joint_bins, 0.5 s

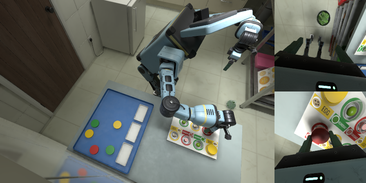R joints -49 112 80 93 93 -88 56, 517 -446 72, -1 0 -100, -51 -86 0, 57. L joints 146 9 -84 92 114 -98 85, 431 -23 254, 0 0 -100, 0 -100 0, 110. Torso joints 338. Base. Camera 248 -914 1009, -27 43 -86, 85 52 0

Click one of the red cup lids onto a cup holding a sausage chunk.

131 141 114 99 153 123 110 112 128 128 128 128 128 128 128 255 128 128 128 128
